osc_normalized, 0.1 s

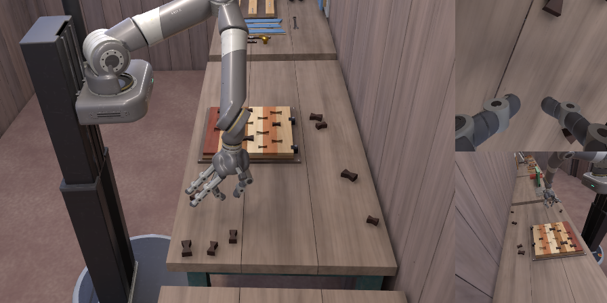R 404 -183 67, -8 -1 -100, -96 -28 8, 25, tips 0 -25 176, 30 124 157, 0 23 178, -30 125 157. Base. Camera 419 -1309 1077, -1 80 -60, 100 -2 -4

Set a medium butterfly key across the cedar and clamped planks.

[0.004, -0.171, -0.002, 0.003, 0.007, -0.117, 0.67, 0.000, 0.000, 0.000, 0.000, 0.000, 0.000, 0.000, 0.000, 0.000, 0.000, 0.000, 0.000, 0.000, 0.000, 0.000]
